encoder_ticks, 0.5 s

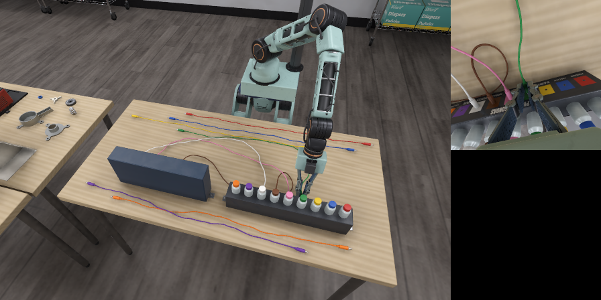R joints -51 49 -33 94 32 31 6, 582 247 59, 29 0 -96, 1 100 0, 11. Torso joints 331. Base. Camera 1171 133 936, -63 -19 -75, -26 96 -3
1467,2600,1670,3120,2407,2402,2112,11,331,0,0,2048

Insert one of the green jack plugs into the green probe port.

1488,2622,1673,3077,2405,2417,2111,0,331,0,0,2048
